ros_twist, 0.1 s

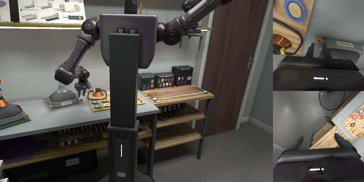R 286 -362 506, 0 0 -100, 19 98 0, 110. L 330 442 76, 22 27 -94, -77 64 0, 28. Base. Camera -996 -175 661, 93 11 -36, 13 -99 3

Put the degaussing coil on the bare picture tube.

right_twist: {linear: {x: -0.003, y: -0.002, z: 0.000}, angular: {x: 0.00, y: 0.00, z: 0.00}}
right_gripper: {position: 0.110}
left_twist: {linear: {x: 0.051, y: 0.004, z: 0.088}, angular: {x: 0.05, y: -0.05, z: 0.30}}
left_gripper: {position: 0.028}
cmd_vel: {linear: {x: 0.000, y: 0.000}, angular: {z: 0.00}}
